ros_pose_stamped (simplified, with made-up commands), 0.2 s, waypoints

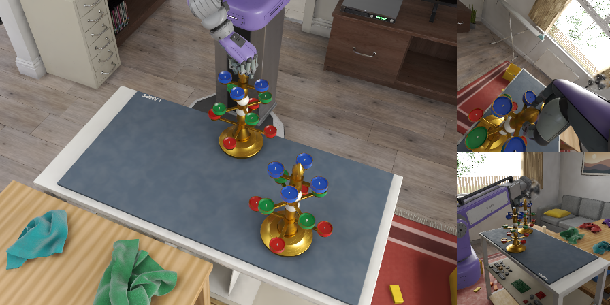R 511 374 313, 0 0 -100, -11 99 0, 16, tips 15 24 121, 15 72 123, 6 36 86, -8 31 78, -18 32 70. Base. Camera 1416 889 1163, -55 -35 -76, -53 85 0
pose: {position: {x: 0.5109, y: 0.3741, z: 0.3125}, orientation: {x: -0.053, y: 0.999, z: 0.001, w: 0.001}}
gripper: {position: 0.0156}
thumb: {thumb_x: 0.0147, thumb_y: 0.0236, thumb_z: 0.1215}
index: {index_x: 0.0154, index_y: 0.0723, index_z: 0.1228}
middle: {middle_x: 0.0063, middle_y: 0.0361, middle_z: 0.0862}
ring: {ring_x: -0.0084, ring_y: 0.0315, ring_z: 0.0783}
little: {little_x: -0.0182, little_y: 0.0324, little_z: 0.0704}
base: {forward: 0.0000, left: 0.0000, turn_left: 0.000}

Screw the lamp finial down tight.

pose: {position: {x: 0.5112, y: 0.3739, z: 0.3126}, orientation: {x: -0.049, y: 0.999, z: 0.001, w: 0.001}}
gripper: {position: 0.0087}
thumb: {thumb_x: 0.0147, thumb_y: 0.0273, thumb_z: 0.1214}
index: {index_x: 0.0154, index_y: 0.0643, index_z: 0.1228}
middle: {middle_x: 0.0062, middle_y: 0.0362, middle_z: 0.0864}
ring: {ring_x: -0.0084, ring_y: 0.0318, ring_z: 0.0771}
little: {little_x: -0.0180, little_y: 0.0325, little_z: 0.0709}
base: {forward: -0.0001, left: 0.0002, turn_left: 0.000}
